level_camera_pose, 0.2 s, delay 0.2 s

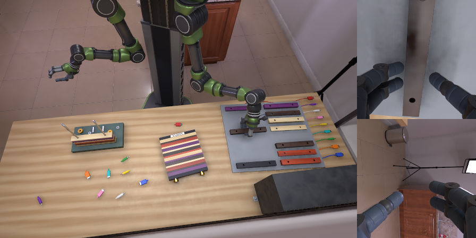R -767 955 803, -90 26 -36, -24 -97 -10, 34, tips 0 -26 146, 12 25 146, -12 25 146. L 375 1023 478, 0 100 0, 9 0 -100, 33, tips 0 26 145, 12 -25 146, -12 -25 146. Base. Camera 1923, 0 88 47, 100 0 0
R308739451410526464476403490034t500500500i500500500m500500500 L594756369500600500509500400033t500500500i500500500m500500500 B500500500

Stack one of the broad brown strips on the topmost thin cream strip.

Rt500500499i500499500m500499500 L594759369500600500508500400033t500499499
